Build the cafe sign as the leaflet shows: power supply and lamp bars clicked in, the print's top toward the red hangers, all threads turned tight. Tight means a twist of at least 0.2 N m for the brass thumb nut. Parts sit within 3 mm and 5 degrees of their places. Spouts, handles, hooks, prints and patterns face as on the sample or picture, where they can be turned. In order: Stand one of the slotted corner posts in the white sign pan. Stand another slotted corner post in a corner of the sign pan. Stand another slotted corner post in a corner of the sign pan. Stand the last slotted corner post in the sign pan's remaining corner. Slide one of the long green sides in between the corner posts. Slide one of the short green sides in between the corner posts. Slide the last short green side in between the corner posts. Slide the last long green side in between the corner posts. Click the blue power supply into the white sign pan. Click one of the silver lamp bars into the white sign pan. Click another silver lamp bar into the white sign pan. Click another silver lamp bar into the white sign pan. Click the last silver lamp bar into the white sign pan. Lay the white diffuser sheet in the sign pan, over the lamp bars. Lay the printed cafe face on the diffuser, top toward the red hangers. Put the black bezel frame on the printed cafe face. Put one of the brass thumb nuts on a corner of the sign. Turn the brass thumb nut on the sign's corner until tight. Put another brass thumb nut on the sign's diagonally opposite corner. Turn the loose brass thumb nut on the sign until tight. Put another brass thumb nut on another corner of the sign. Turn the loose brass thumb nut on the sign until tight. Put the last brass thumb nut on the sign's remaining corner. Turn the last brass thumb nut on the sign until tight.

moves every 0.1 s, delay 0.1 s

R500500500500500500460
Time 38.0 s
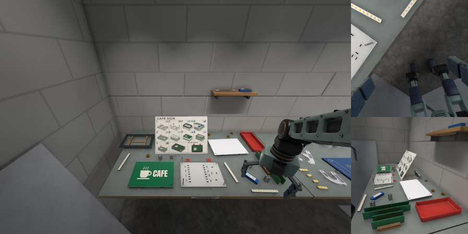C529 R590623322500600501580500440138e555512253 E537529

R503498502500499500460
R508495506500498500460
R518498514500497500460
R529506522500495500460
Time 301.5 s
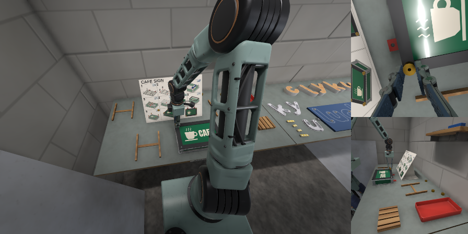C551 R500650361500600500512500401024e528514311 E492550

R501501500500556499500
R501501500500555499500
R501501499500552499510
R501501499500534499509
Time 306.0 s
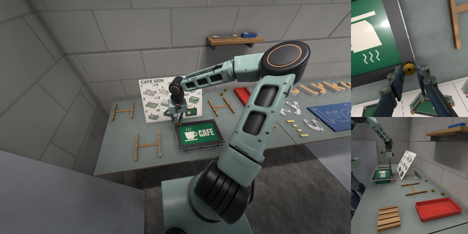C551 R500650361500600500401500486025e569539324 E492550

hold
R499500500500504500500
R499500500500524500500e495494499
R499500500500545500500
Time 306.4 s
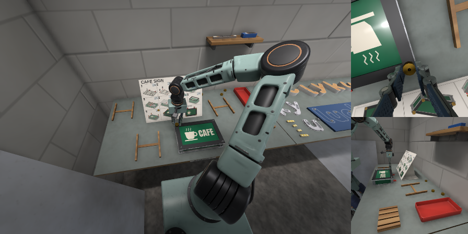C551 R500650361500600500400500492024e569539324 E492550

R499500500500554500500
R498500500500556500500e482482494
R498500500500556500500
R498500500500557500500
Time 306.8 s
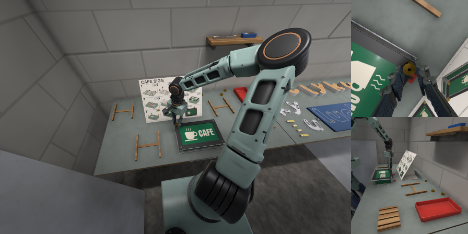C551 R500650361500600501424500565024e563532322 E492550

R498501500500557500500e479484494
R498501500500556500500
R498501500500557500500
R498501500500557500500e479487495
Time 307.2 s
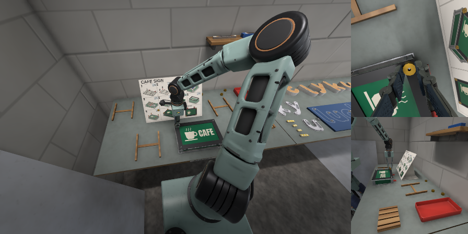C551 R500650361501600501498499600024e555525319 E492550

R498501500500557500500
R499501500500556500500
R499501501500556500500
R499501501500557500500e481492495
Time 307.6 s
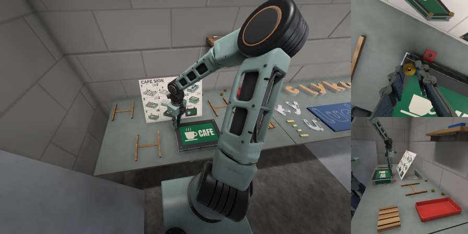C551 R500650360501600500573499569024e546520317 E492550

R499501501500557500500
R499501501500556500500
R500501501500556499500
R500501501500556499500e483495496
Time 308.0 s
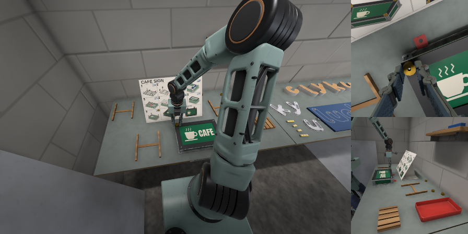C551 R500650360501600500600499492024e537516314 E492550

R500501501500557499500
R500501501500556499500
R501501500500556499500
R501501500500556499500e484498496
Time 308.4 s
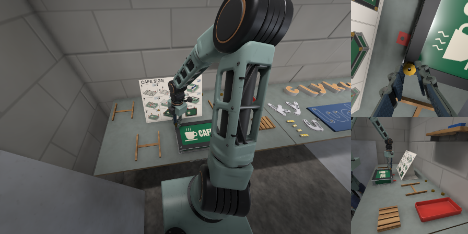C551 R500650361500600499560500420024e530514312 E492550

R501501500500556499500
R501501500500556499500
R501502500500556499500
R501502500500556499500e485499497
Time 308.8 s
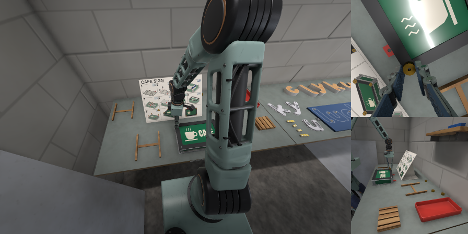C551 R500650361499600500481500402024e523513310 E492550

R501502500500556499500
R501502499500552499510
R501501499500534499508
R501501499500514499500e490501498
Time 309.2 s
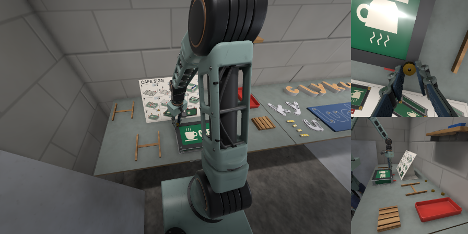C551 R500650360499600500418500443028e517512308 E492550

hold
hold
hold
hold
hold
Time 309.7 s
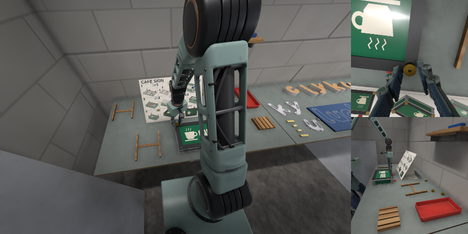C551 R500650360500600500414500448032e515513307 E492550

R500500500499477500500
R500500500499454500500
R500500501500445500500
R500500500500444501500
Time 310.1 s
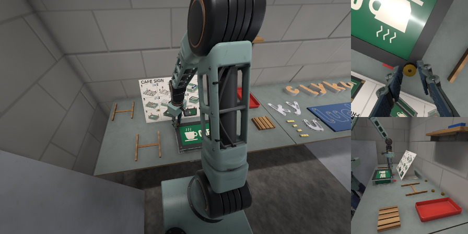C551 R500650360500600500444500417032e517513308 E492550

R500500500499444501500
R500500500499444500500
R499500500500445500500e517502505
R499500500500445501500
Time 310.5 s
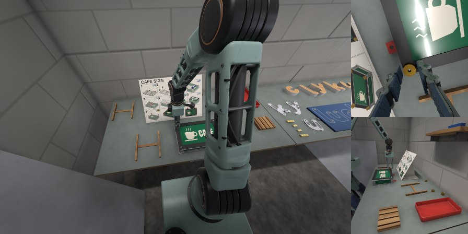C551 R500650360501600499524499403032e522513310 E492550

R501500500500444501500
R500500500500444500500
R499500500499445500500
R500500500499445500500
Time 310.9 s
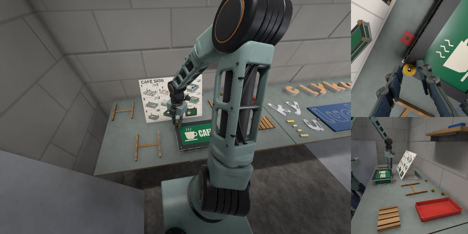C551 R500650360501600500588499453032e530514312 E492550

R500500500500445501500e519506506
R500500500500445501500
R500500500500445500500
R499501500500445500500
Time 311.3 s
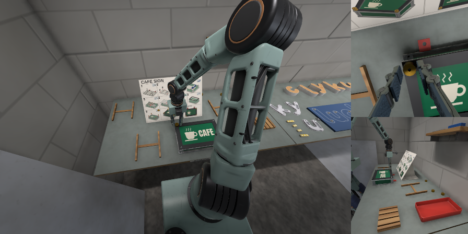C551 R500650361501600500595499532032e537516314 E492550

R500500500500444500500e521509506
R501500500500445500500
R500500500500445500500
R499500500500445500500
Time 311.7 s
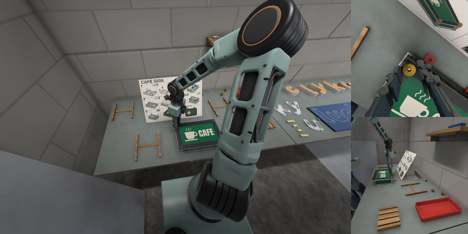C551 R500650360501600501540499592032e545520316 E492550

R499500500500444500500e523514507
R500500500500444500500
R500500500499445500500
R500500500500445500500
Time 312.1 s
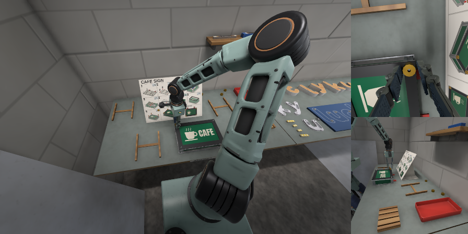C551 R500650360501600501459499591032e554525319 E492550

R500500500500445500500
R500500500500444500500e521519507
R500501500500445500500
R500501500500448501500
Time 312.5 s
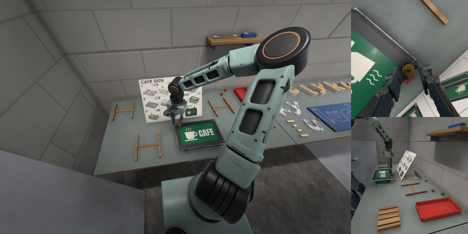C551 R500650361500600501405500531032e563532322 E492550

R499500500500468500500
R500500500500488500500
hold
R500500500500501500467
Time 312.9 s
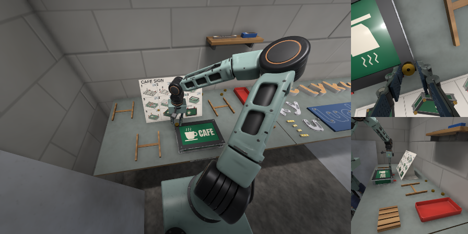C551 R500650361500600501400500492032e567537324 E492550

hold
hold
hold
hold
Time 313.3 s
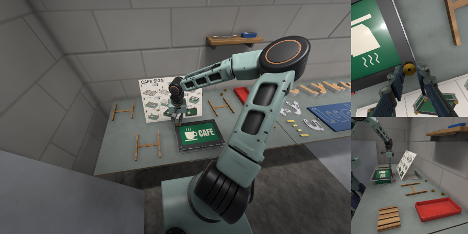C551 R500650361500600501400500493025e567537324 E492550

hold
R499500500500504501500
R499500500500523500500e496495499
R499500500500543500500
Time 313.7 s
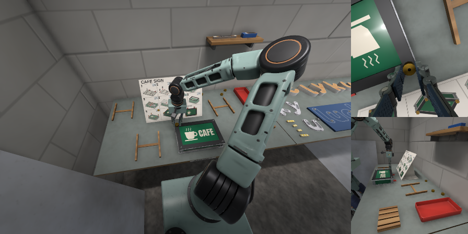C551 R500650361500600501400500499024e567536323 E492550

R499500500500554500500
R498500500500556500500
R498500500500555500500
R498500500500555500500e481485494
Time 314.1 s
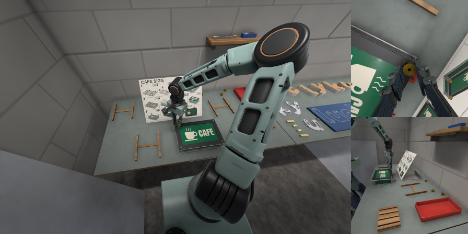C551 R500651361501600501429500570024e560530321 E492550

R498500500500555500500
R498500500500556500500
R498500500500556500500
R498500500500555500500e480489495
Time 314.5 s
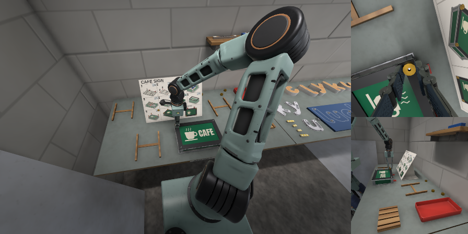C551 R500650361501600501503499600024e552523319 E492550

R499501500500555500500
R499501500500555500500
R499501500500556500500
R499501501500556499500e481494495
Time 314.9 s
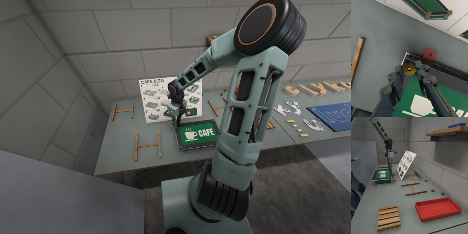C551 R500651360501600500575499566024e543519316 E492550

R499501501500555499500
R500501501500554500500
R500501501501555499500
R500501501501556499500
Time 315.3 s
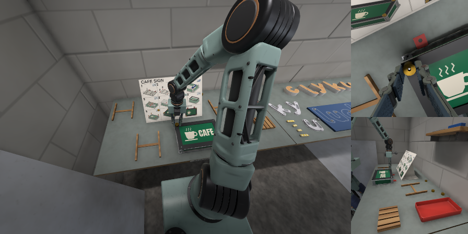C551 R500650361501600499599499489024e535516314 E492550

R500501500500555499500e485496496
R500501500500555499500
R501501500500555499500
R501501500500552499500
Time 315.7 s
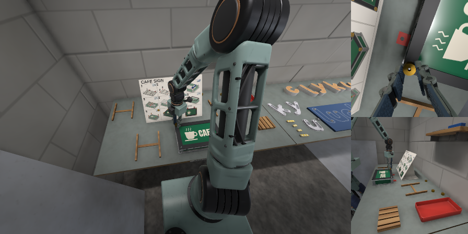C551 R500650361500600499560499420025e528514311 E492550

R501501500500534500500
R500501500500513500500
hold
hold
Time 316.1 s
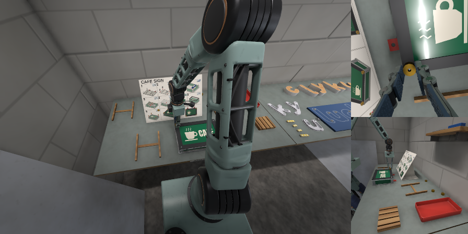C551 R500650361500600500525500403024e524513310 E492550

R500501500500501500510
R500501500500501500509
hold
hold
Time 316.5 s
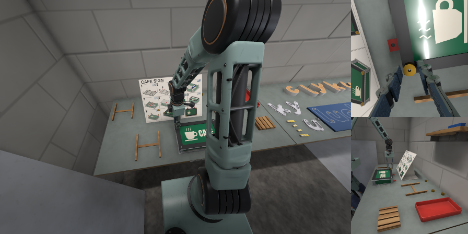C551 R500651361500600500525500403033e524513310 E492550

hold
hold
R500493500
R501487500
R502484500500497499500
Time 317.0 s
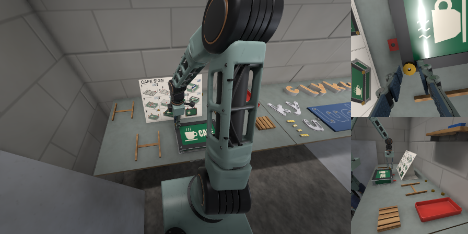C551 R500649360500600500524500403033e524513309 E492550

R503485500500492498508
R504490501501488497500
R506495500501485496500
R505500500501486497500
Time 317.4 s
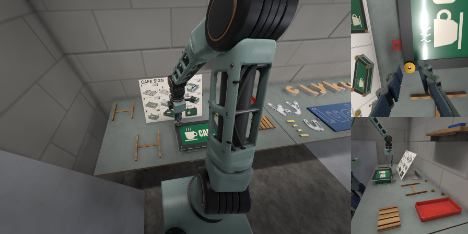C551 R501643361503600501537500407033e524510305 E492550

R505502501502488498500
R504502500501491498500e503500501
R502501499500494498500
R501501500
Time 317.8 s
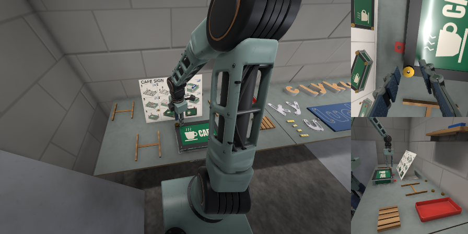C551 R503644361507600503552499414041e525510305 E492550

hold
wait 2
B500498500
B500495500
B500491500
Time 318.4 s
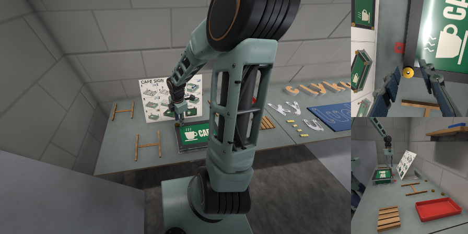C551 R503644361507600503553499415041e525510305 E492550

B500488500
B500485500
B500482500
B500478500
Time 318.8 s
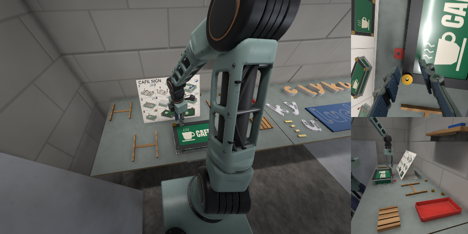C551 R503644361507600503553499415041e525510305 E492550

B500475500
B500473500
B500471500
B500469500
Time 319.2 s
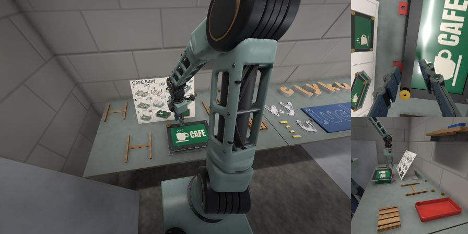C551 R503644361507600503553499415041e525510305 E492550

B500466500
B500465500
B500463500
B500462500
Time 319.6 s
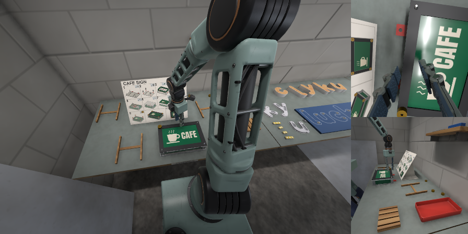C551 R503644361507600503553499415041e525510305 E492550

B500461500
B500461500
B500461500
B500461500
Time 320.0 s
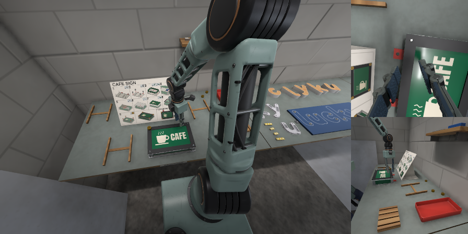C551 R503644361507600503553499415041e525510305 E492550

B500462500
B500462500
B500463500
B500465500
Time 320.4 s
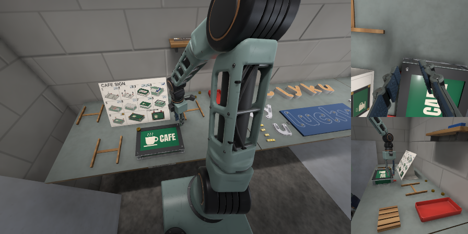C551 R503644361507600503553499415041e525510305 E492550

B500467500
B500468500
B500470500
B499473500
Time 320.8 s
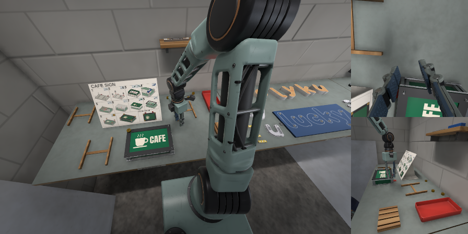C551 R503644361507600503553499415041e525510305 E492550

B499476500
B500479500
B501481500
B500485500
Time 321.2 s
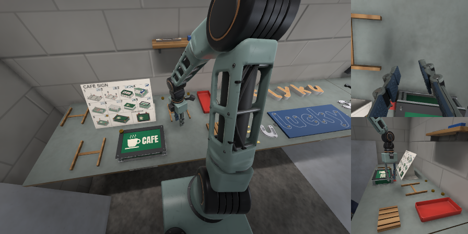C551 R503644361507600503553499415041e525510305 E492550

B500488500
B500492500
B500495500
hold
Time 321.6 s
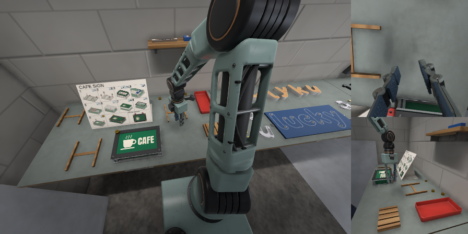C551 R503644361507600503553499415041e525510305 E492550

hold
hold
hold
R500500504500498500500
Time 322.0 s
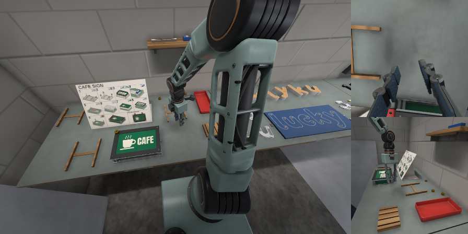C551 R503644361507600503553499415041e525510305 E492550

R501500509501494499500
R502501518502489498500
R502501525502485497500
R502502529503483497500
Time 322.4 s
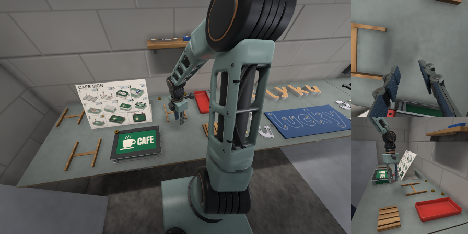C551 R504644365508600505560499420041e525511307 E492550

R502502530504482497500
R503501531504482497500
R503502531504482497500
R503502531504482497500
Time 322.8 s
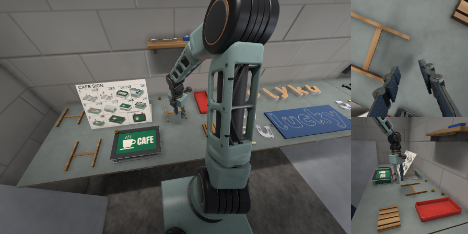C551 R505645378511599512579499438041e525515313 E492550

R502502530504482498500
R502502530505481499500
R502502531505481499500
R503502530505482499500
